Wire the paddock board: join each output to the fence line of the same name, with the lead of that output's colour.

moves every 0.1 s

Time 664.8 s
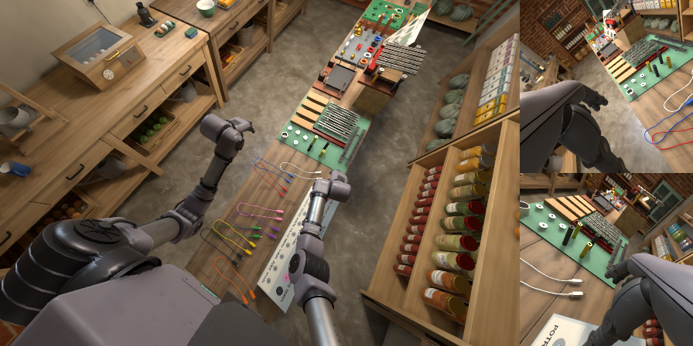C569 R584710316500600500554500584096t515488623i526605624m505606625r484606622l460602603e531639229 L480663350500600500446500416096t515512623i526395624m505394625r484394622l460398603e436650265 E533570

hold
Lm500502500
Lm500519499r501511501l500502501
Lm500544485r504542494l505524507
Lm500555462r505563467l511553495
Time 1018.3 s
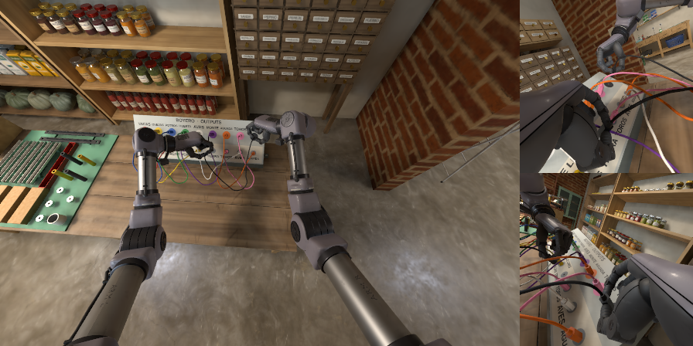C563 R492643365456590500433467566002t515534608i522557609m505545563r488543555l472540550e532620271 L444654353544590500424537447002t513466608i522443609m505455562r488457555l472460550e418629263 E500563

Rt503514494i499487492 L502517512t503488495i499511494
R500500500500501500500t503509496i500491494m500501499 L501511507t503490496i499510495
Lt504490496
hold
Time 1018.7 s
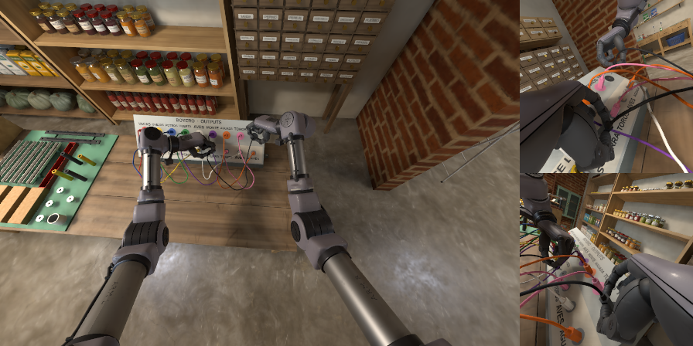C563 R492644365456590501433467567003t515533608i522557609m505546562r488543555l472540550e532620271 L445657356544590501424537447002t513466608i522444610m505455562r488457555l472460550e420627266 E500563

Rm500500501 Lt504488494i499512493
Lt503490495i499510494
hold
hold
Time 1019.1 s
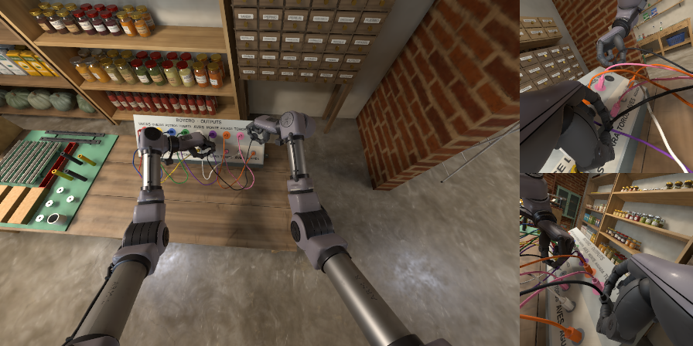C563 R492643365456590501433467567003t515533608i522557609m505546563r488543555l472540550e532620271 L445657356543590501424537447002t513466608i522444610m505455562r488457555l472460550e420627266 E500563

R499499500
hold
hold
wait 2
R499503503500499501500 L498500500497498502500
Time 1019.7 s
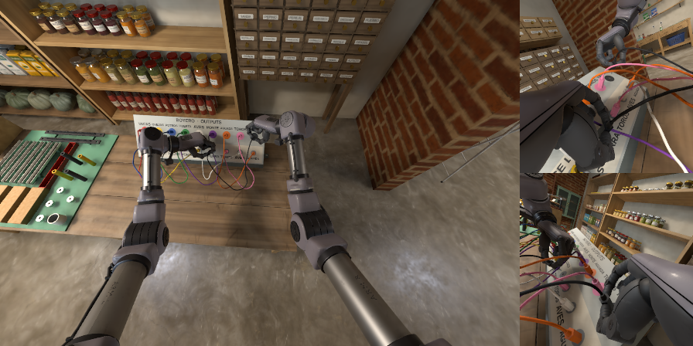C563 R491643365456590501433467567003t515533608i522557609m505546563r488543555l472540550e531620271 L445657356543590501424537447002t513466608i522444610m505455562r488457555l472460550e420627266 E500563

R499505506501498502500 L496501501495496504500
R500505506 L499504503496496503500
R500504504 L502505504
R500504504 L505504503t504487494i499512493
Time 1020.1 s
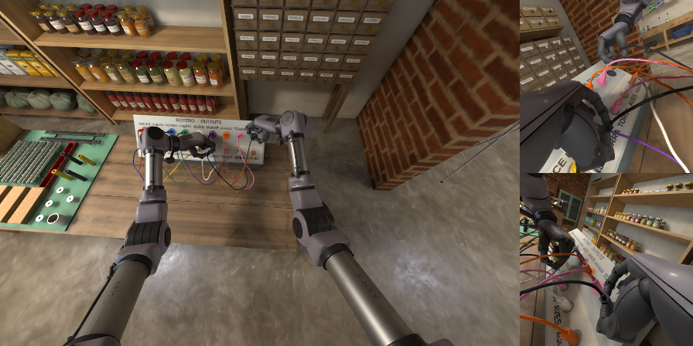C563 R491645367455589500433466565003t515533608i522557609m505546563r488543555l472540550e533618273 L444658357540592499426532441002t513466608i522444610m505455562r488457555l472460550e421627266 E500563

R501503504 L508502502t504485493i499514492
R501502504502501499500 L507501501t504483492i499515490
R500503502503502498500 Lt505482491i499517489
R500503502504502498500 Lt505480489i498519487
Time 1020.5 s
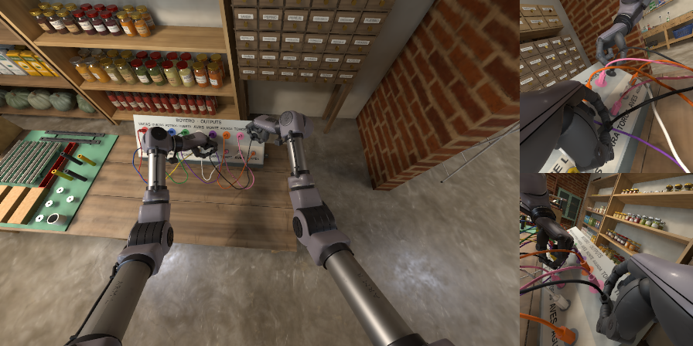C563 R491646369456590503433465566003t515533608i522557609m505546563r488543555l472540550e533618273 L446659357540592500426532441001t513466608i522444610m505455562r488457555l472460550e423627266 E500563

R501503503503501498500 L501501500t506479488i499520486
R501503503502501498500t501511495i499490494 L502501500499501500500
R501503503t501513494i499488493 Lt507479489
R501503501500500500500t502515493i499486491
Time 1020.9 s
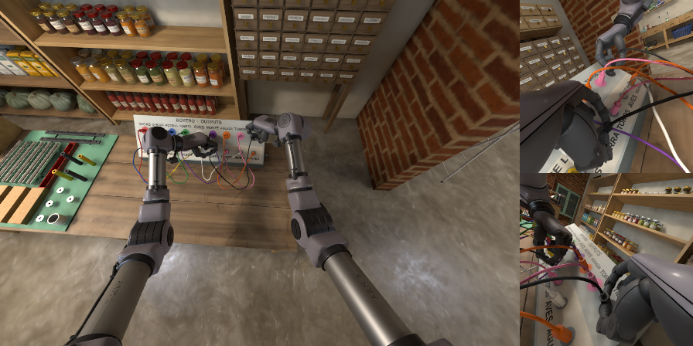C563 R491647370458591507433464565003t515533608i522557609m505546563r488543555l472540550e532619272 L446659357539592499425531441000t511465608i522444610m505455562r488457555l472460550e423627267 E500563

R501502501t503517492i499484490
Rt504519491i499483488
Rt504520490i499482487
hold
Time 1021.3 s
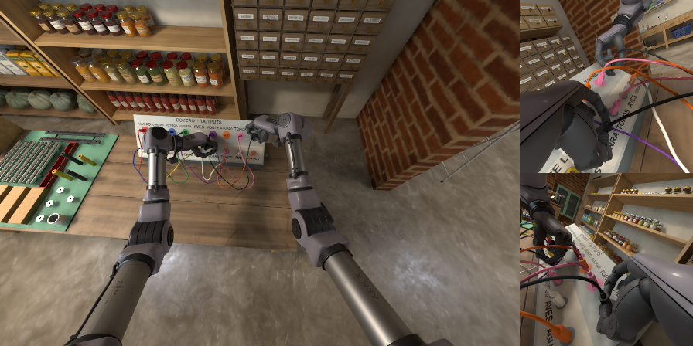C563 R491647370458590507433464565003t515534608i522557609m505546563r488543555l472540550e532618273 L446659357539592499425531442000t511464608i522444610m505455562r488457555l472460550e423627267 E500563

hold
hold
hold
L501501500496498501500
R501502501501500500500 L501502500494497503500
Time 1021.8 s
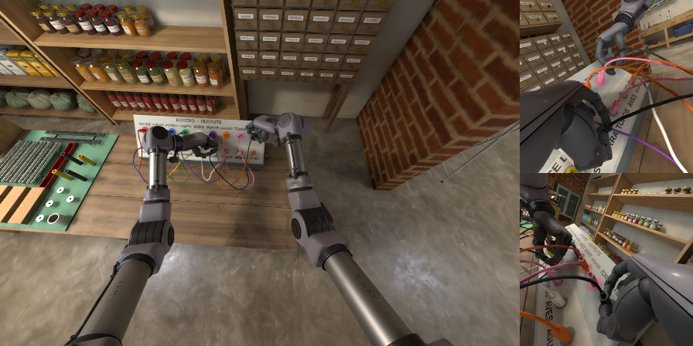C563 R491647370458590507433464565003t515534608i522557609m505546563r488543555l472540550e532618273 L446659357538592497426528439000t511464608i522444610m505455562r488457555l472460550e423627267 E500563

R501503502 L502502500495498502500
R500503503
R500504503 L501502502
R501504503 L500503503500500500500
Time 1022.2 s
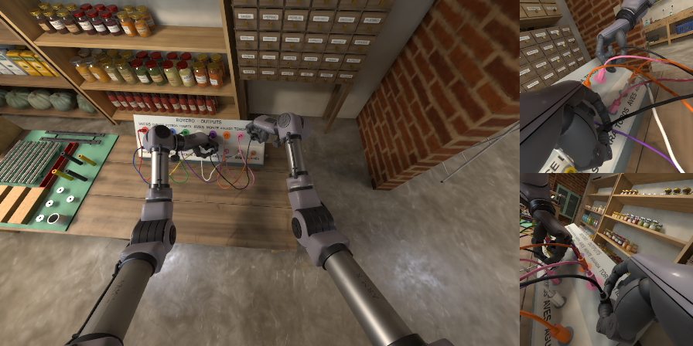C563 R491648371458590508433463565003t515534608i522557609m505546563r488543555l472540550e532618273 L447660357537593495426526437000t511464608i522444610m505455562r488457555l472460550e425627267 E500563

L499502504502499501500
L498501505504498502500
L498500506505498502500
L498500507504498501500
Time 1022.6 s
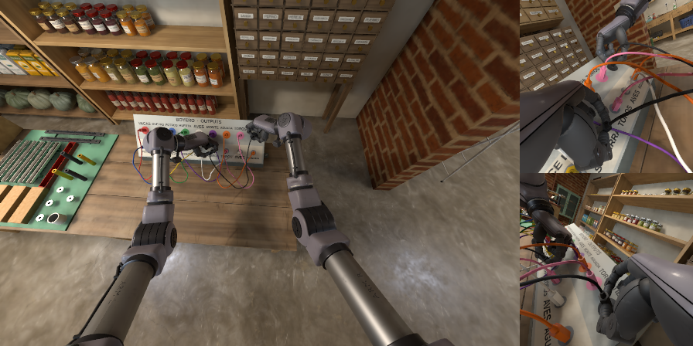C563 R491648371458590508433463565003t515534608i522557609m505546563r488543555l472540550e532618274 L446660358534594502427528437000t511465608i522444610m505455562r488457555l472460550e425628266 E500563

L498501507
L498501507
L499501506
L499501505
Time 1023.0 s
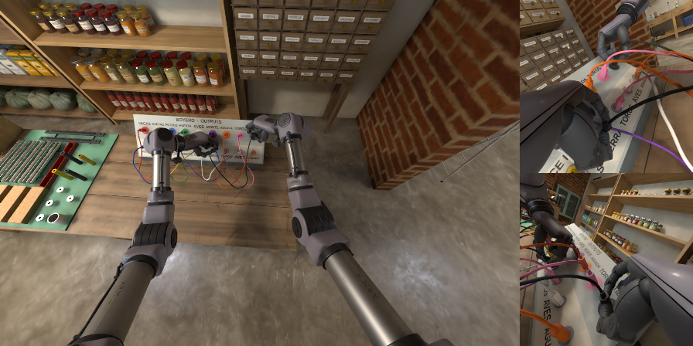C563 R491648371458590508433463565003t515534608i522557609m505546563r488543555l472540550e532618274 L446660359534594503428528437000t511465608i522444611m505455562r488457555l472460550e425628266 E500563

L499500505500500500500
hold
hold
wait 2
R501502502t502515493i499486491 L499500503t507480489
